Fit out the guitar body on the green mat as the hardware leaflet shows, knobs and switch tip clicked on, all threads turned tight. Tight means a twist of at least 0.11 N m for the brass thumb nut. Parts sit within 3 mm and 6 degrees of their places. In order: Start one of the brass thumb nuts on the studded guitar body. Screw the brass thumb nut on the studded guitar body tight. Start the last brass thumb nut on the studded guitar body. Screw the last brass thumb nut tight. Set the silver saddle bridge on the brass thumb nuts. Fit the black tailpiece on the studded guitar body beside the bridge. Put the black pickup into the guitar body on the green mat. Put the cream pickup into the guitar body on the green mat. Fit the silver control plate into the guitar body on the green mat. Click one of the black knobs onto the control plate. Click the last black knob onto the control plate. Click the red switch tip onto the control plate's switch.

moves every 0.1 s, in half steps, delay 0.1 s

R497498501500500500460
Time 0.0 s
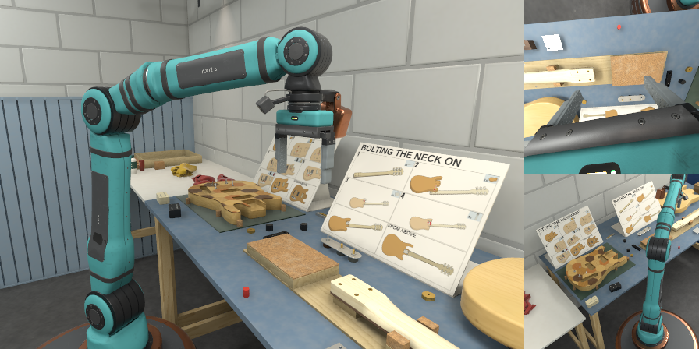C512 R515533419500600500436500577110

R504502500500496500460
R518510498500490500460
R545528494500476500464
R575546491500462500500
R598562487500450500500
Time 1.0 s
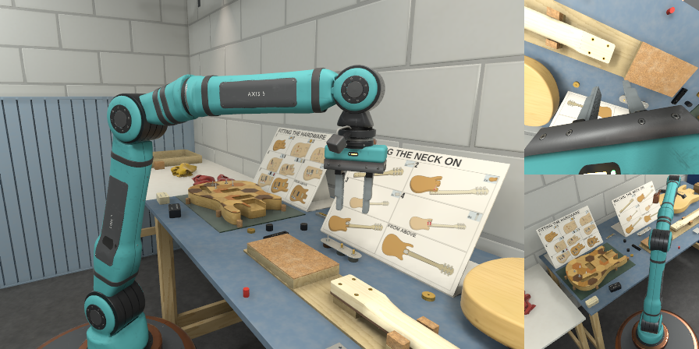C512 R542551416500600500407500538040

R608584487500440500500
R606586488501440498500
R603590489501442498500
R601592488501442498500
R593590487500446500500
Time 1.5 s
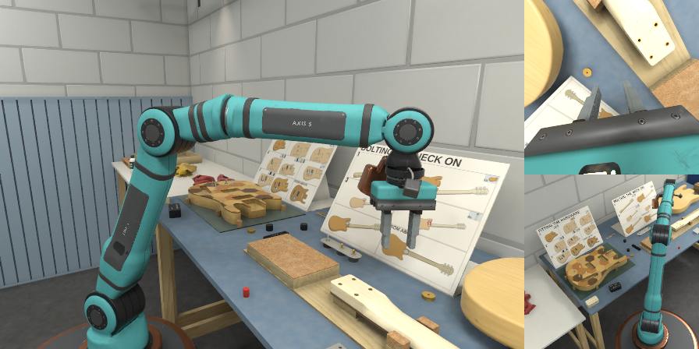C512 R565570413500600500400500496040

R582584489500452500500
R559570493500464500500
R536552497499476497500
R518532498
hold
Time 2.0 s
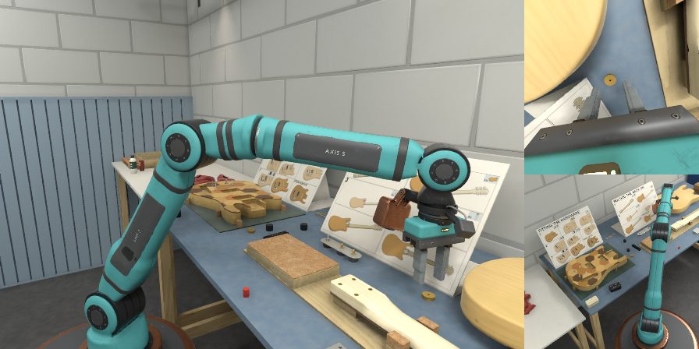C512 R579586411500600500406500467040

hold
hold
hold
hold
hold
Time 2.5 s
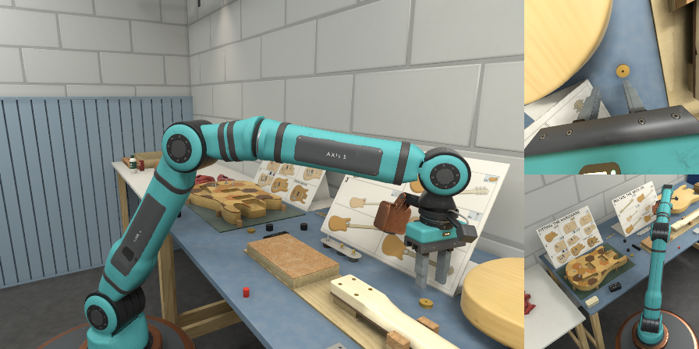C512 R580587411500600500406500466040

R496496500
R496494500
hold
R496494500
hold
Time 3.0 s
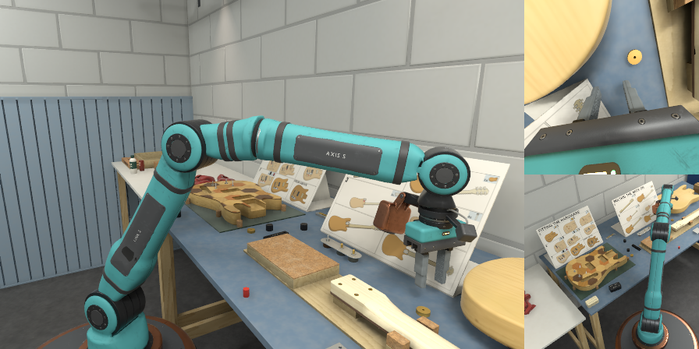C512 R580587411500600500406500466040

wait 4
R497482501
R496468499500502500500
R493454495500512500500
R491450490500524500500
R487454484500540500500
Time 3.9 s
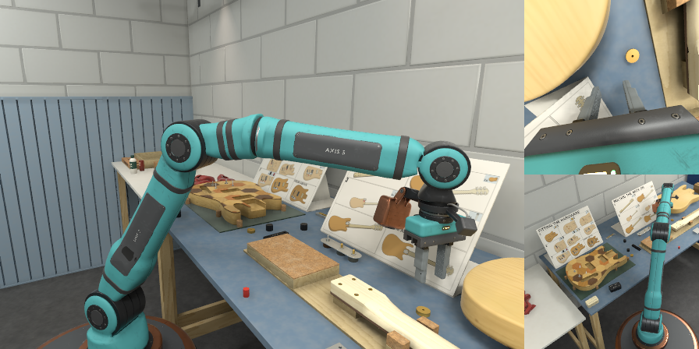C512 R579583411500600500405500468040

R485462479500552500500
R483470476500558500500
R482474476500560500500
R482482476500562500500
R482488476500562500500
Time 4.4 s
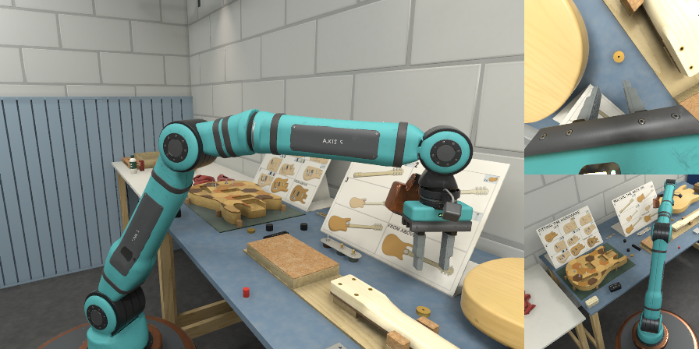C512 R577576407500600500400500502040

R481498477500562500500
R481506477500560500500
R481516477500560500500
R482526476500560500500
R482538476500556500500
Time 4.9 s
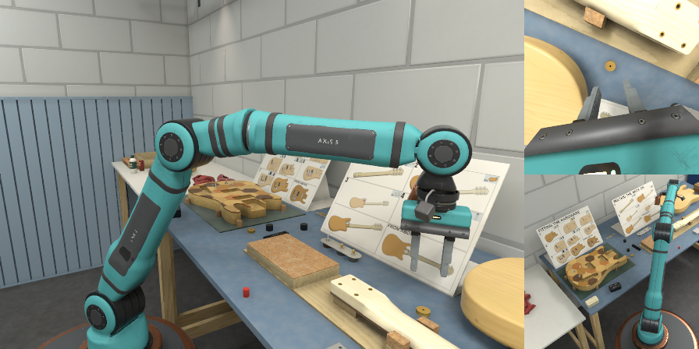C512 R574576402499600500411500545040

R485548479501548498500
R488548487501532498500
R491540494498518499500
R494524498
hold
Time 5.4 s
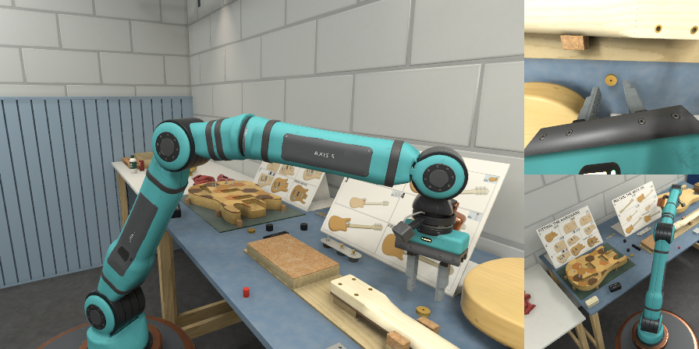C512 R571586398500600500429500571040

hold
hold
R497496501
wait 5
R498514499501500498500
R500528500
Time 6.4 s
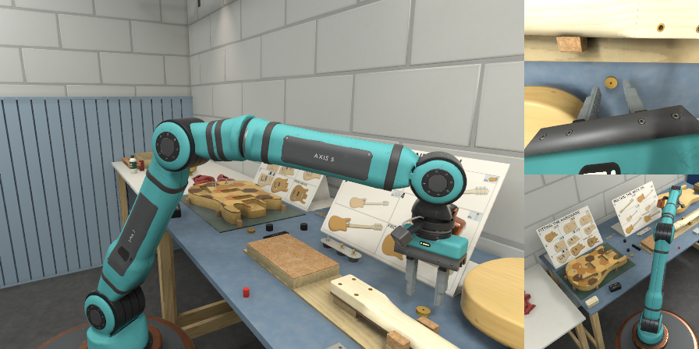C512 R571587398500600500430500571040

R500540500
R500536500
R497524501
hold
hold
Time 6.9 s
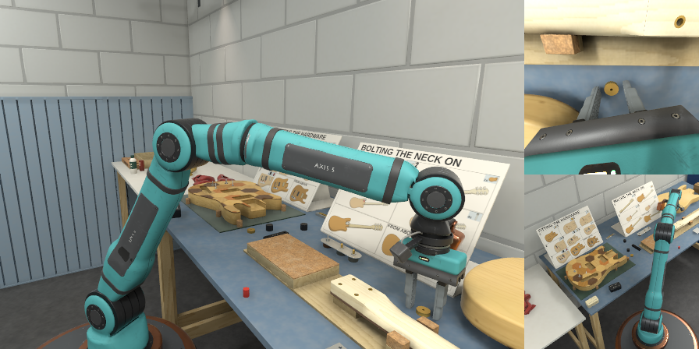C512 R571594398500600500430500571040

hold
R498498499500500500460
hold
hold
R497496501
hold
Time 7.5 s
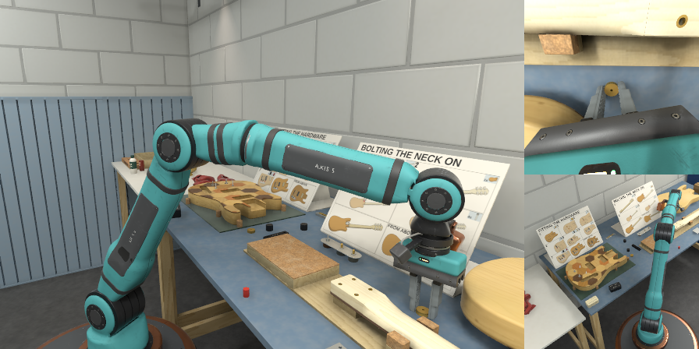C512 R571595398500600500430500571024

hold
R495478502
R493462508500498500500
R480452529500488500500
R467456556500476500500
R449464587500464500500
R436472608500454500500
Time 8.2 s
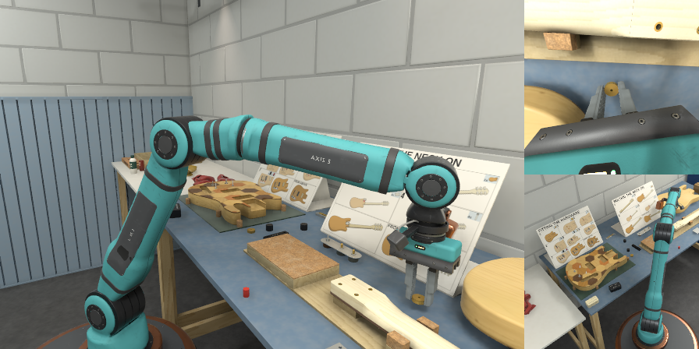C512 R569589402500600500426500567024

R430476619502450501500
R428478622502448501500
R428478624502448501500
R425478625502446501500
R425476625502446501500
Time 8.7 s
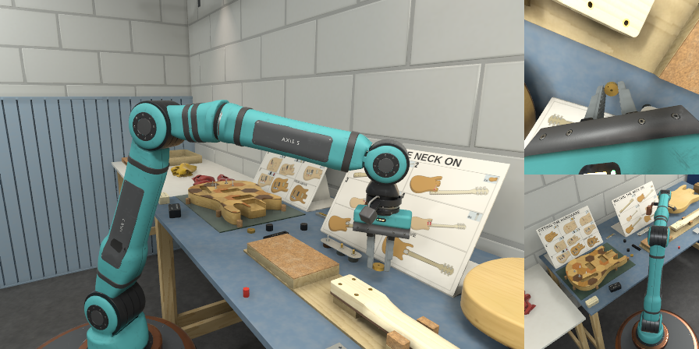C512 R556584425500600500407500538024

R426476623500448500500
R428476624500448500500
R428478624502448501500
R428478624502446501500
R428480624502446501500
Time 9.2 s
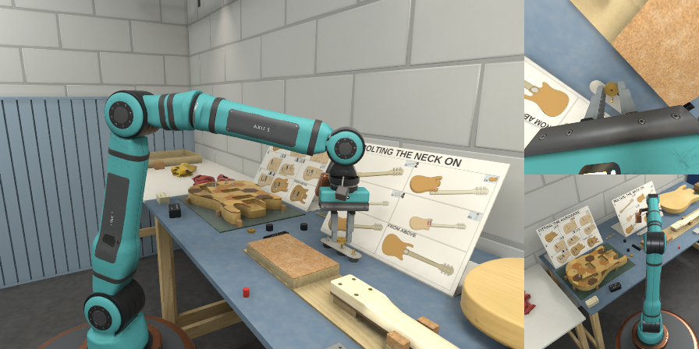C512 R541580452500600499400500500024

R428480624502448501500
R427480626502448501500
R427480626502448501500
R427480626503446499500
R428482624502446501500
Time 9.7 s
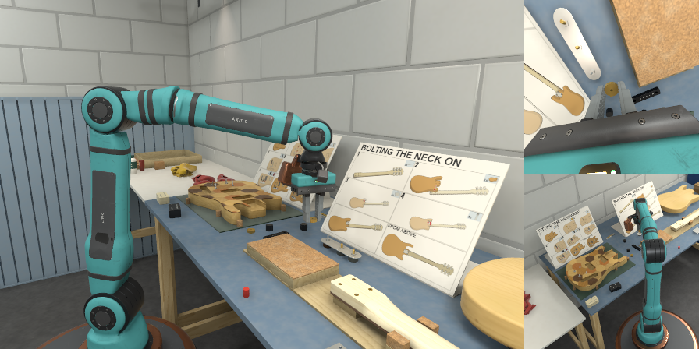C512 R527576478500600500407500462024

R428484624502446501500
R427484626500448500500
R427484626500448500500
R427484626502448501500
R427486626502446501500
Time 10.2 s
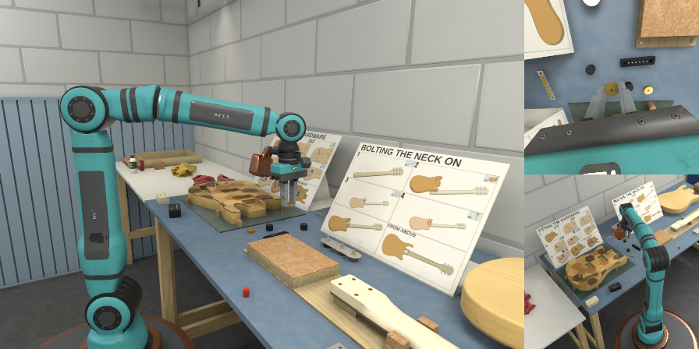C512 R512574504500600499428500430024

R427488626502446501500
R427486626502446501500
R427488626502448501500
R427488626502448501500
R426490628502448501500
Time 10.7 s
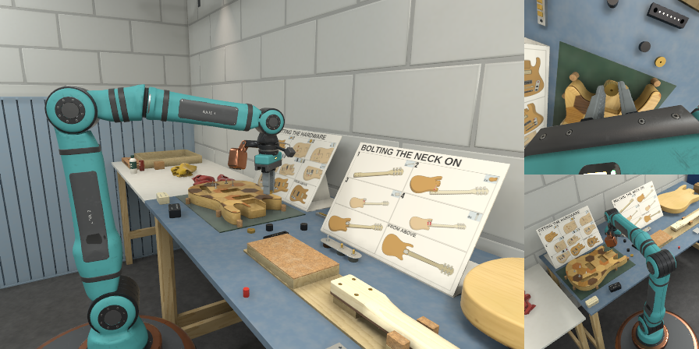C512 R498571530500600500460500408024

R426490628502446501500
R429490627502446501500
R429490627502446501500
R429490627502448501500
R428492629502448501500
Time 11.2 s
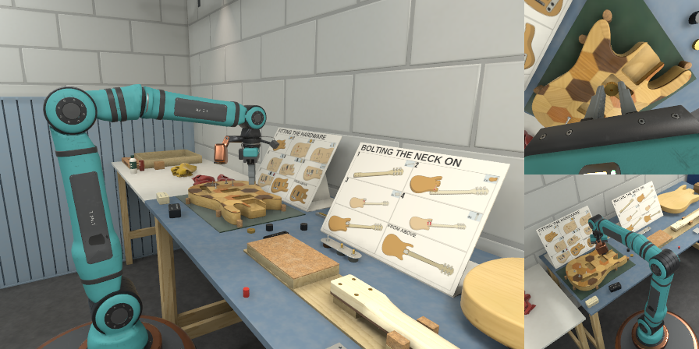C512 R483570556500600500498500400024

R428494629502448501500
R430496625502448501500
R434500614502452501500
R442504600502458501500
R458510574502470501500
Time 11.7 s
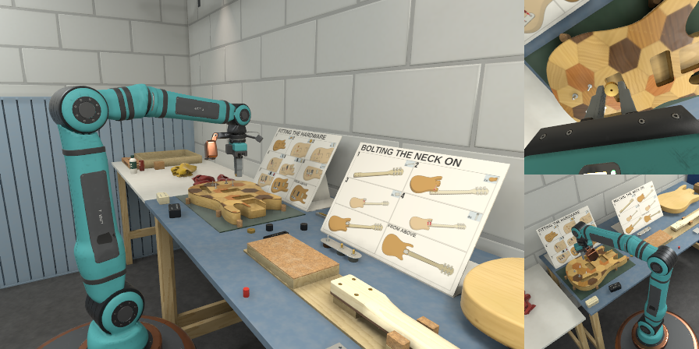C512 R469569582500600500534500406024

R475514548502480501500
R487510523
hold
hold
hold
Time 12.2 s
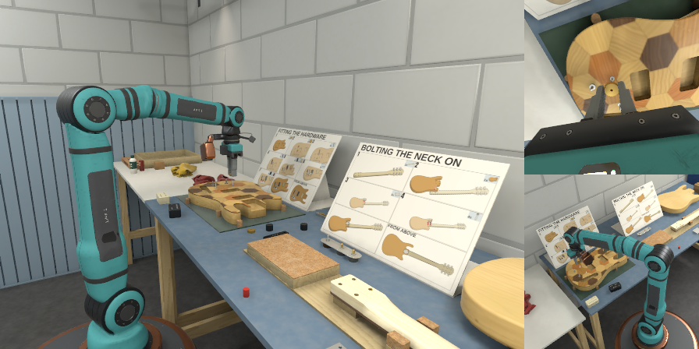C512 R463572593500600501548500412024

hold
hold
R501498498
R503500497
hold
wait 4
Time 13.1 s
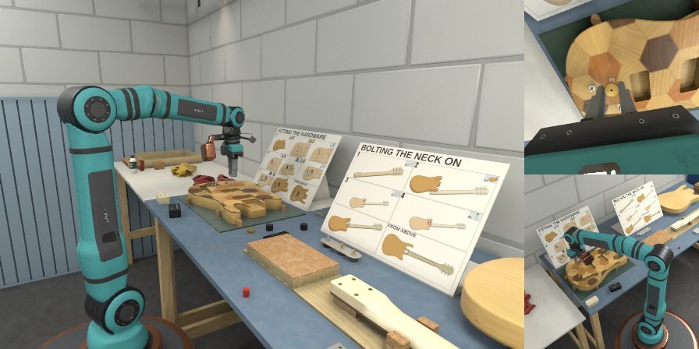C512 R464572592500600501548501412024

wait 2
R498500499498500499500
R498504499
R498508499
R497512497
R497512497
R497512497
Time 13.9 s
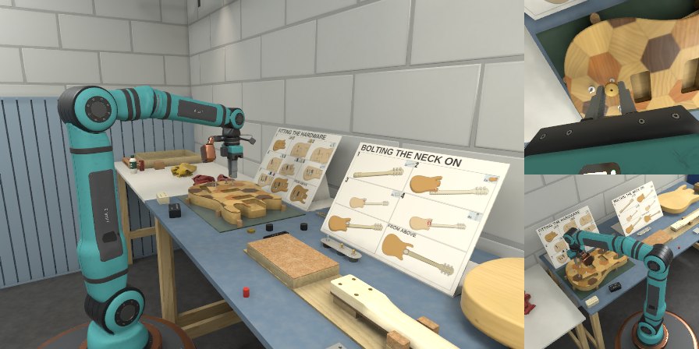C512 R464574592500600500548500412024

R497512497
R499512497
R499512497
R499512497
R499514497
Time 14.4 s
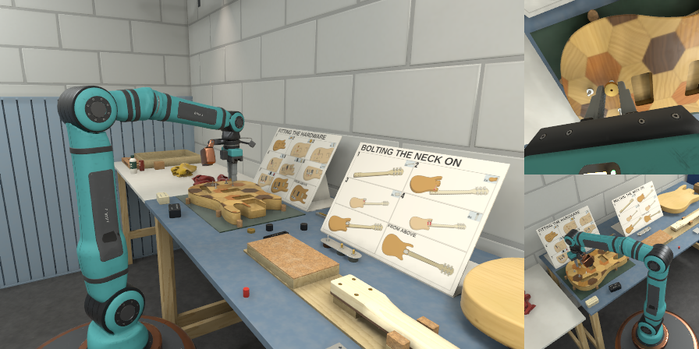C512 R463577592500600500548500412024

R499514497
R499514497
R498512499
R498512499
R498510499
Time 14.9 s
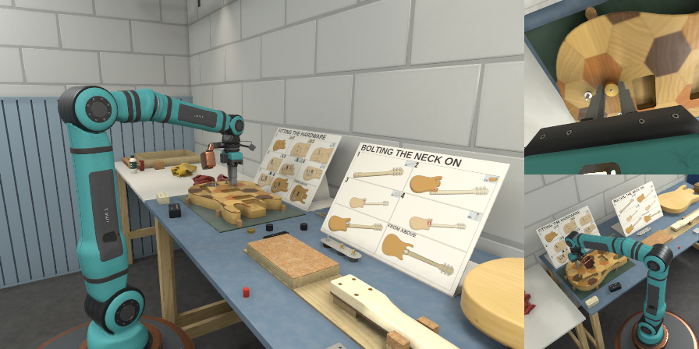C512 R463580592500600500548500412024

hold
hold
R498500499500542500500
R498500499502586501500
R498500499502622501500
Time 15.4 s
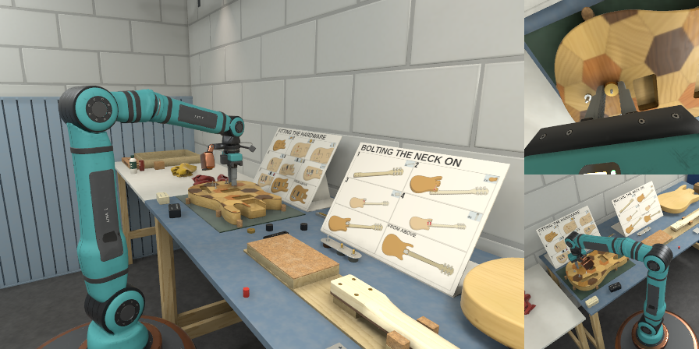C512 R463581592500600500538500408023

R498500499502634501500
R498500499500636500500
R498500499500636500500
R498500499502636501500
R498500499502638501500
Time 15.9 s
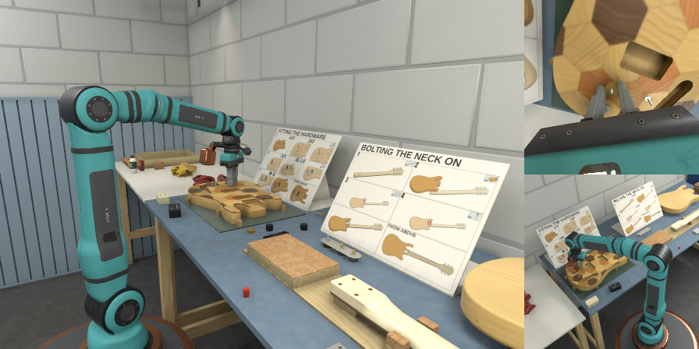C512 R463581592500600499447500415023

R498500499500638500500
R498500499500638500500
R499500497501636498500
R499500497501636498500
R499500497500636500500
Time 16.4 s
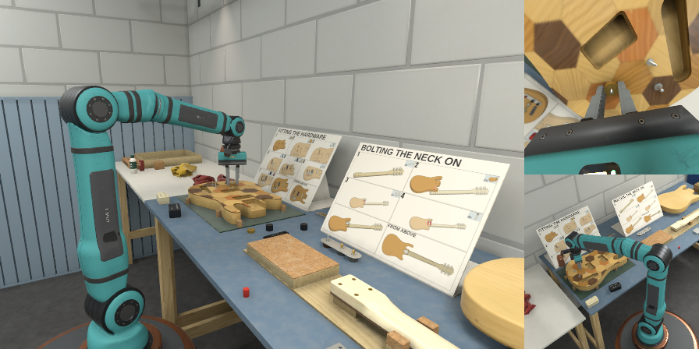C512 R463581592500600500400500497023

R499500497500638500500
R499500497500638500500
R498500499500638500500
R498500499500638500500
R498500499500636500500
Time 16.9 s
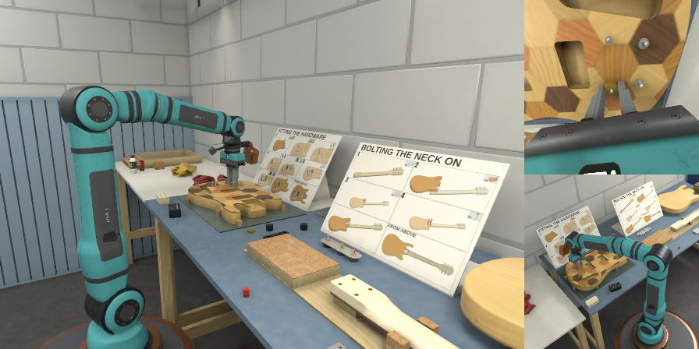C512 R464581592500600500442500582023

R498500499500636500500
R499500497500636500500
R499500497500638500500
R498500499500638500500
R498500499500638500500
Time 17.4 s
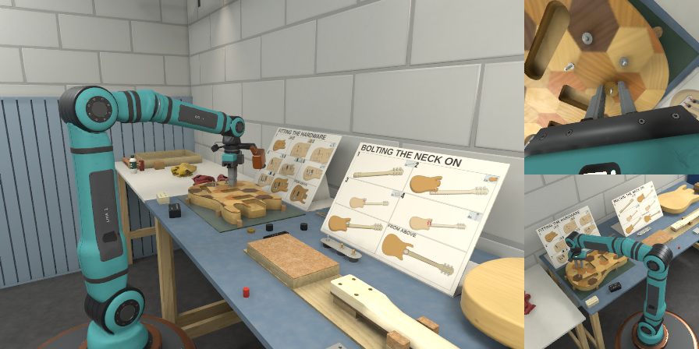C512 R464581592500600500536500593023

R498500499500636500500
R498500499500636500500
R498498499500636500500
R498498499500638500500
R498498499500630500500
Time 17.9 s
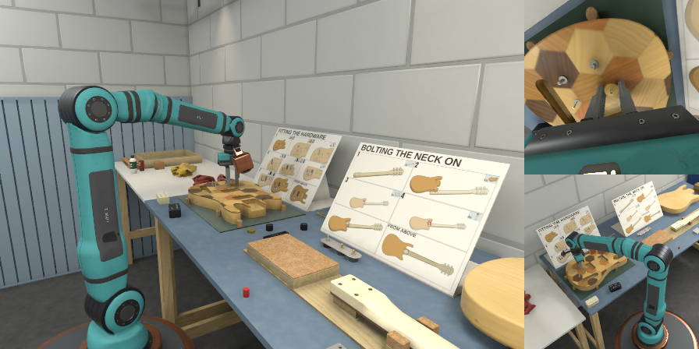C512 R463581592500600500597500522023

R498498499500592500500
R498498499500550500500
hold
hold
hold
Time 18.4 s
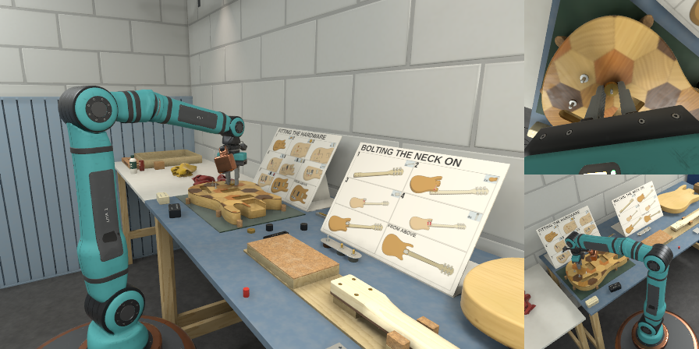C512 R463581592500600500596500472023

hold
R498498499500500500510
R498498499500500500508
hold
hold
R501498498500494500500
